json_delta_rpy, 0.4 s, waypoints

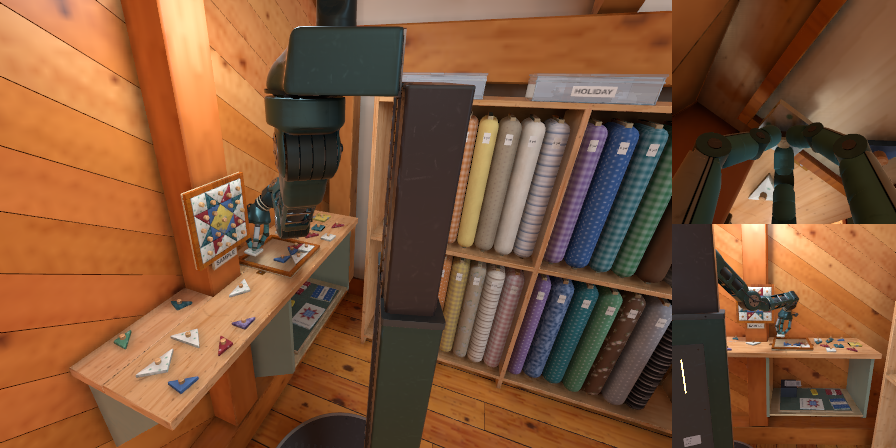R 369 -443 64, 16 18 -97, -97 18 -13, 8, tips 0 -12 151, 10 6 151, -11 7 152. Base. Camera -25 555 635, 8 -90 -42, -100 -10 1

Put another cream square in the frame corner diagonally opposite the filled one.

{"arm": {"position": {"x": 6.4, "y": 2.1, "z": -21.4}, "rotation": {"roll": -2.4, "pitch": 0.9, "yaw": 1.5}, "grip": 0.00, "thumb": {"thumb_x": 0.0, "thumb_y": 12.2, "thumb_z": -6.6}, "index": {"index_x": -11.0, "index_y": -10.0, "index_z": -6.9}, "middle": {"middle_x": 17.0, "middle_y": -14.0, "middle_z": -12.0}}, "base": {"forward": -0.2, "left": 0.0, "turn_left": 0.0}}
